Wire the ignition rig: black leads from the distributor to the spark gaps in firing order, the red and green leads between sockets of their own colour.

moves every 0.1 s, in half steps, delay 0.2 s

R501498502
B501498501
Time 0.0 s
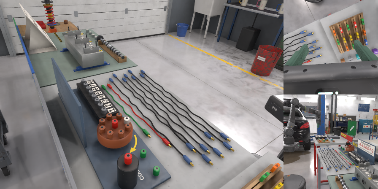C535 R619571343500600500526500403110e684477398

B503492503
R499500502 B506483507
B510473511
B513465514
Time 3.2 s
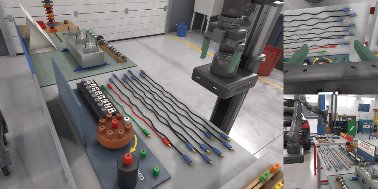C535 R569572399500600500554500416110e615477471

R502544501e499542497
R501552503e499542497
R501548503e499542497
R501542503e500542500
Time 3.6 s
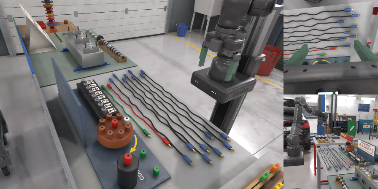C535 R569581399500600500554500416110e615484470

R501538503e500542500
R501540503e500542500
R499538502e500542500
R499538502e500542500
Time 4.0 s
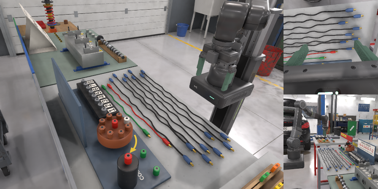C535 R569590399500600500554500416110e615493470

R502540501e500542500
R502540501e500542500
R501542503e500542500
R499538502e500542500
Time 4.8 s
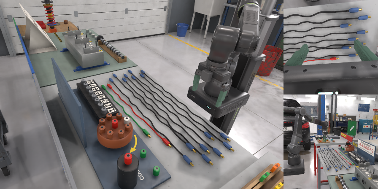C535 R569608399500600500554500416110e615511470

R499520502e502534504
R501508503
hold
hold
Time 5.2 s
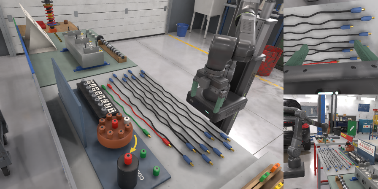C535 R569614399500600500554500416110e615520471

hold
hold
R489504502502508497460
R475508505504518491460
R455516506507532483460
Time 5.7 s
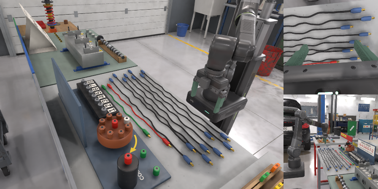C535 R569614399500600500554500416110e615520471

R441520509508544477460
R430522509509550472460
R426522506508554469460
R426524506505556467460
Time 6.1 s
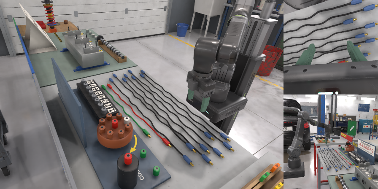C535 R560617400512599503534499406069e608523464

R427524505500556467460
R426522504497556469476
R424522503494556470500
R423520500489556469500
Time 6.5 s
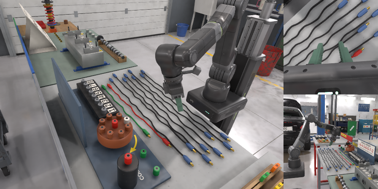C535 R544623401536593497493500400029e590531456

R422520499485556471500
R420520498484556473500
R420520498480554475500
R418520496481550478500
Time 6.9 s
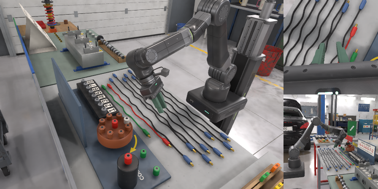C535 R527627401550582473453500412022e573539456

R422516499482544483500
R438514500486532488500
R458510501492520494500
R478504500497508498500
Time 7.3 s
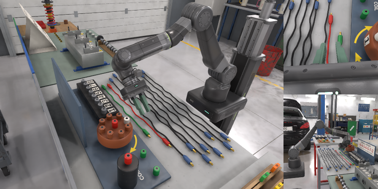C535 R510632400548568444424500435022e560546461

R496500499498502499500
hold
hold
hold
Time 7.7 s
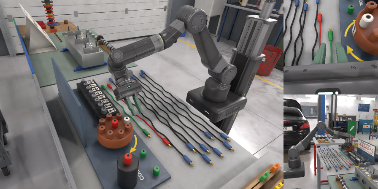C535 R504633400545564438419500442022e556549462

R502500501
hold
R503498502
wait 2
R503500499
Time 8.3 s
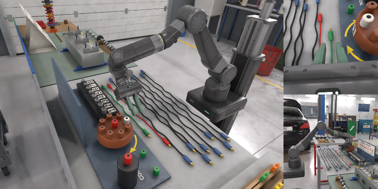C535 R504633400545564438419500442022e556549463

hold
R506504494
R512514486
R522528471
R530542458502502501500
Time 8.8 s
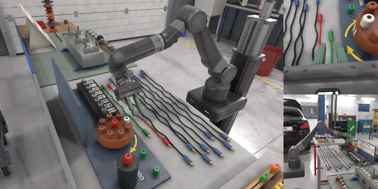C535 R504634400545564438419500442022e556549462

R535546454
R532540459
R523530469499500502500
R515518481
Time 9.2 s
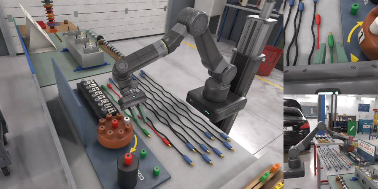C535 R510642392544565438418501443022e557551457

R508508491
hold
hold
R502498501500500500477
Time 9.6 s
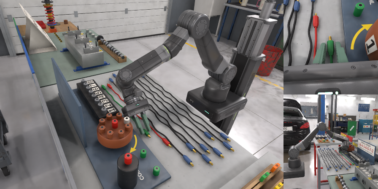C535 R513647387544565438418500443022e557552454

hold
hold
hold
hold
hold
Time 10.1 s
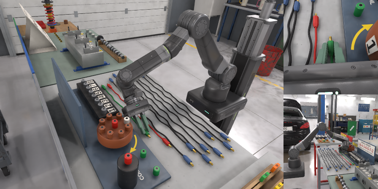C535 R513647387544565438418500443014e557552454

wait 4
R501482503505496503500
R506466506512492510500
R516452513526486522500
R524448521537478531500
R537450527544472539500
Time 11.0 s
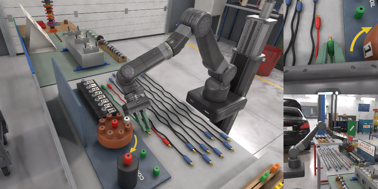C535 R514642388543571444421499439014e559550454

R547458531545470544500
R551464521543470548500
R544468505541470551500
R528474480540470553500
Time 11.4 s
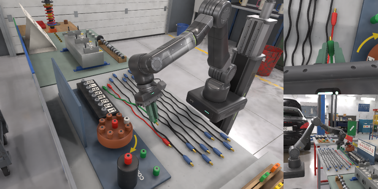C535 R522632393526594476434499425014e576539453

R510476456536470555500
R492482440530470556500
R480486432526470558500
R470488425524470559500
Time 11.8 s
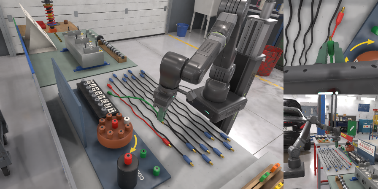C535 R526627387490599505453500412014e591535447

R466486420520472556500
R459488413513478545500
R452494413510484533500
R449508433504490519500
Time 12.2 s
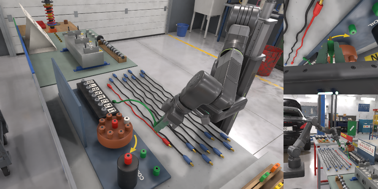C535 R520624370449585515472500404014e597540435

R454520457
R468522483
R484522499
R495512504
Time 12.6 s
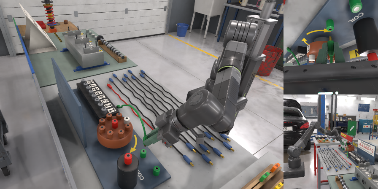C535 R510627357439578514478500402014e593552423

hold
hold
hold
hold
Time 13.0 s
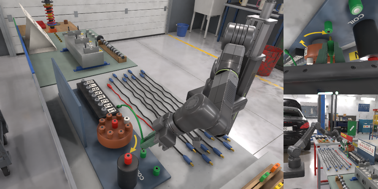C535 R509629357439578513478500402014e591554422

hold
R499498504
hold
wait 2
R509504504502500504500
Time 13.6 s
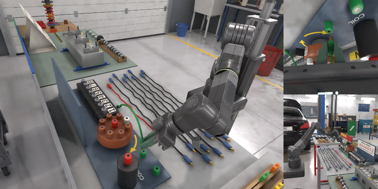C535 R509629357439578513478500402014e591554422

R514512504504500508500
R512514503503500507500
R505512503
R501512503
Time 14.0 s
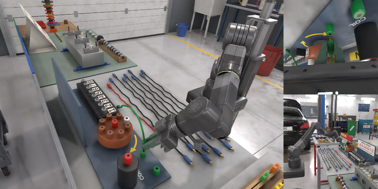C535 R510631357436576515478501402014e592554421

R499514502
R501520503
R502524504499500497500
R501534503499500494500
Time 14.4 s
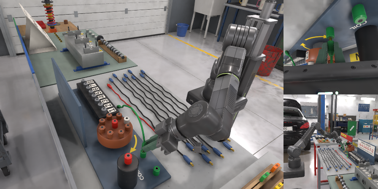C535 R510634357436575515478501402014e592555421

R501538503500500493500
R499544504
R499548504501500491500
R499548504
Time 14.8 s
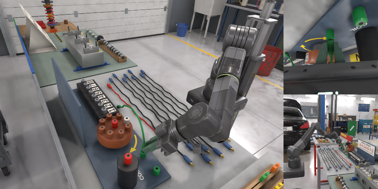C535 R510635357435575514478500402014e592555420

hold
R501528503
R501516503500500493500
R501504503501500496500
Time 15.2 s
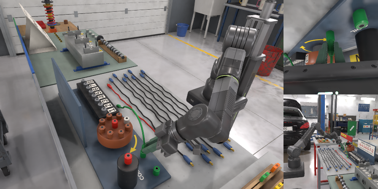C535 R510636357435575514478500402014e592556420

R502494504
R502492504501500498500
hold
hold
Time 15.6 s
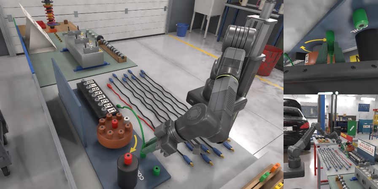C535 R510636357436576514478500402014e592556420

hold
hold
hold
R501498503500500500500
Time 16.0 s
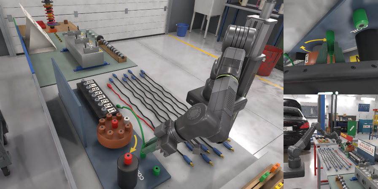C535 R510636357436576515478501402014e592555420

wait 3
R501498503500500500510
R501498503500500500509
hold
hold
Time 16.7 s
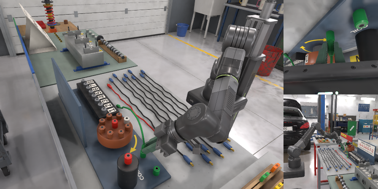C535 R510636357436576514478501402014e592555420

hold
hold
R503496502
R512484501
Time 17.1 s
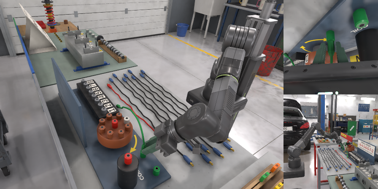C535 R510636357436576514478501402023e592555420

R522468500500498500500
R532452502499490494500
R536442512499478487500
R523448527502462479500
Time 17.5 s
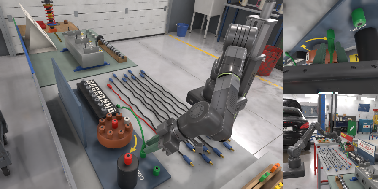C535 R512633357436576514479501402023e593554421

R506462542503450473500
R489476553505444470500
R481484557508440469500
R476490561513440470500
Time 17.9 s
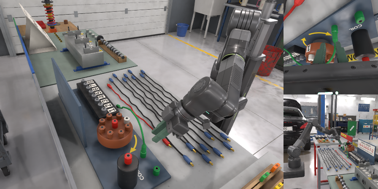C535 R517623362446584500505503400023e596542433

R474492562516440472500
R473494563519440474500
R473494566523440477500
R472496568526440479500
